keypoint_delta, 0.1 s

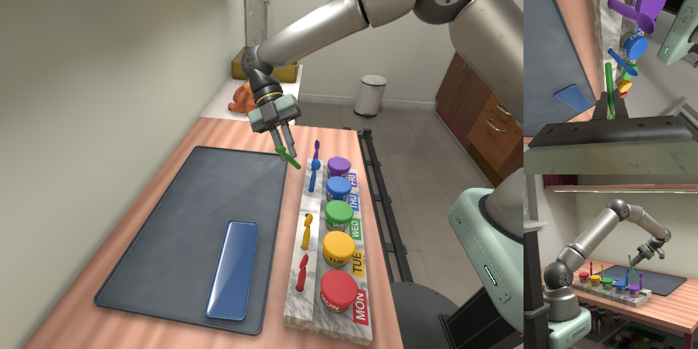R 62 341 490, 32 69 -65, 87 -49 -9, 11. Base. Camera 491, 0 63 77, 100 -1 0

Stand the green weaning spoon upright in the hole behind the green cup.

R502501491514482486507489495
